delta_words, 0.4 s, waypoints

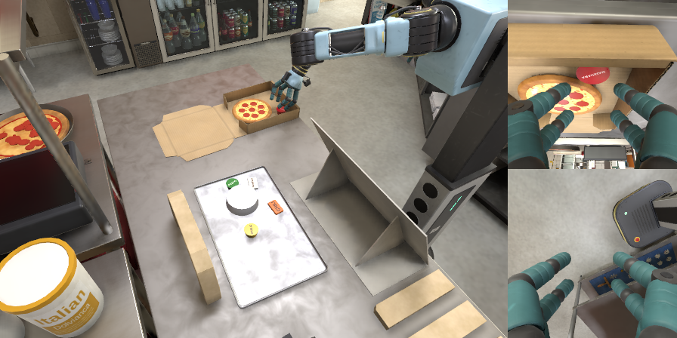R 670 649 1256, 0 100 0, -5 0 -100, 46, tips 19 -31 131, 19 31 131, -19 31 131, -19 -31 131. L 106 750 1063, -48 84 -25, 46 0 -89, 47, tips 19 31 131, 19 -32 131, -19 -31 131, -19 30 131. Base. Camera 811, 0 73 68, 100 0 0

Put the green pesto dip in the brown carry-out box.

R near 1 close 1t500500500i500500500m500500500r500501500 L left 84 up 48 near 97 tipaway 10 ccw 25 tipright 3 close 1t500500500i500500500m500500500r500500500 B500500500
